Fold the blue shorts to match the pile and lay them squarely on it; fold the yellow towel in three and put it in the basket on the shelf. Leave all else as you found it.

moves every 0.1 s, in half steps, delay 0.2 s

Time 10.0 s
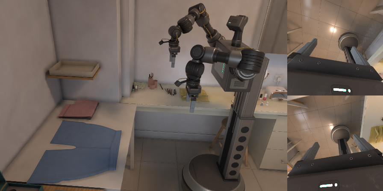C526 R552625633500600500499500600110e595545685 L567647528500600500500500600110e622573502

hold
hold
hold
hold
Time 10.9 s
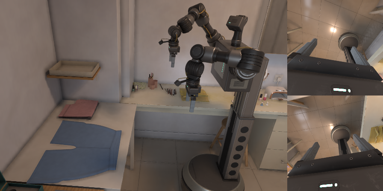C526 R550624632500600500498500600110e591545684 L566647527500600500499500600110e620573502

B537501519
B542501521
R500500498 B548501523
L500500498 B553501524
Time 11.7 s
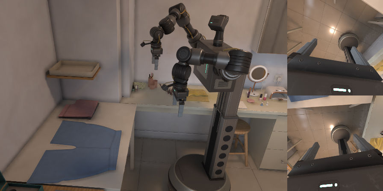C526 R515625614500600500486500599110e547545670 L545647512500600500486500599110e601573493

B571502534
B573502535
B574503536
B574503536
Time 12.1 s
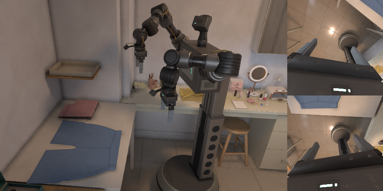C526 R490625597500600500476500597110e516545656 L529647499500600500476500597110e586573485

B575503535
B574502534
B572502534
B570502534
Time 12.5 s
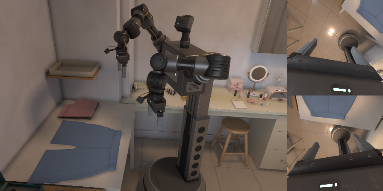C526 R464625576500600500466500594110e484545637 L514647482500600500466500594110e573573475

B567502533
B563502531
L504500500 B559502529
B554502526
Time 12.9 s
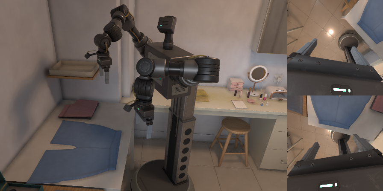C526 R443625554500600500457500590110e457545617 L502647466500600500457500590110e561573465

B550502523
B543501520
B538501516
R502498504 L500498504 B532501514
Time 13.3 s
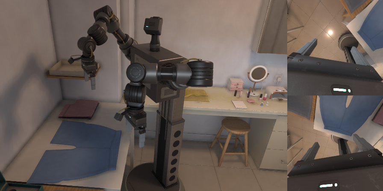C526 R428625535500600500450500586110e438545601 L494648452500600500450500587110e554573456

B525501512
B519501508
B511501505
B505501503
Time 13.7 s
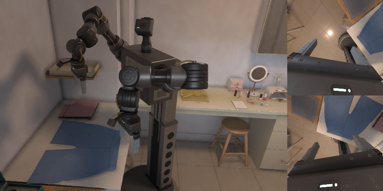C526 R420625524500600500446500584110e429545592 L489648444500600500446500584110e549573451

hold
hold
hold
hold
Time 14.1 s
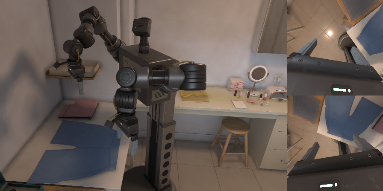C526 R419625523500600500446500584110e428545591 L488647443500600500446500584110e548573451

hold
hold
hold
hold
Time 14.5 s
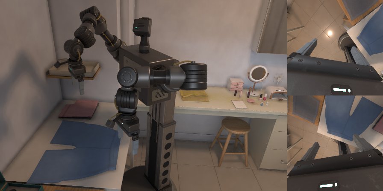C526 R419625523500600500446500584110e428545591 L489647443500600500446500584110e549573451

B500500503
B500500511
B500500524
R502500498 L504500498 B501500538
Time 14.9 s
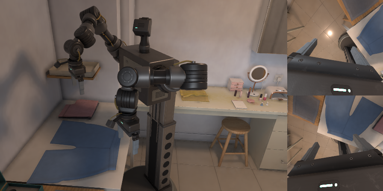C526 R420625523500600500445500584110e428545590 L490647443500600500445500584110e550573451

B501500550
R506498496 B501500559
L504500500 B500500567
B500500573
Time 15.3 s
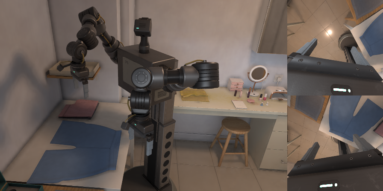C526 R429625512500600500436500576110e430545578 L508647441500600500436500577110e570573458

R502500502 B500500577
B501500579
B501500577
B501500573
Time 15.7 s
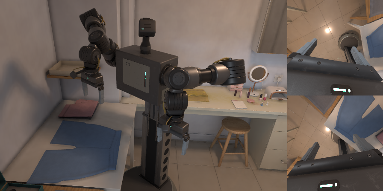C526 R450625495500600500420500561110e437545559 L543647443500600500421500561110e600573474

B500500568
B500500560
R496498504 B500500552
B500500541
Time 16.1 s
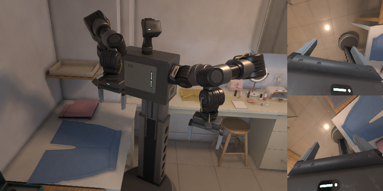C526 R474625483500600500409500542110e446545544 L575648452500600500410500543110e624573493

L496500500 B500500528
B500500515
R494502500 L494500498
hold
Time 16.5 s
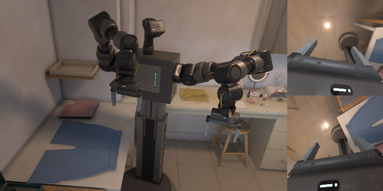C526 R487625480500600500405500532110e451545538 L591647460500600500405500533110e633573504

hold
hold
hold
hold
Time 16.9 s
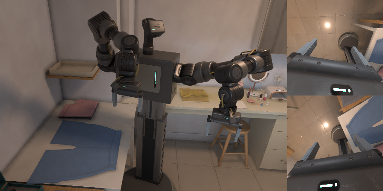C526 R486625480500600500405500532110e451545538 L590647460500600500405500532110e632573504

hold
hold
hold
hold
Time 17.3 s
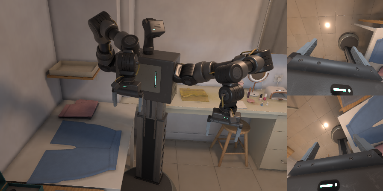C526 R486625480500600500405500532110e451545538 L591648460500600500405500532110e632573504

hold
R500490500e500490500 L500490500e500490500
R500472500e500474500 L500472500e500474500
R500456500e502458502 L500456500e500458500
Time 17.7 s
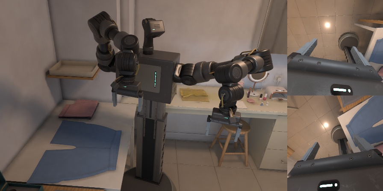C526 R486624480500600500405500532110e451544538 L590647460500600500405500532110e632572504

R500448502e502452502 L498448502e500452502
R498450502e502452502 L498448502e500452500
R500458502e498456498 L500456502e500456500
R500476500e496470496 L500476500e502470498
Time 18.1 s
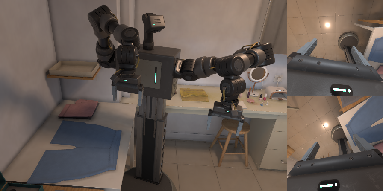C526 R486614480500600500405500532110e451535539 L590637460500600500405500532110e632563504

hold
hold
hold
hold
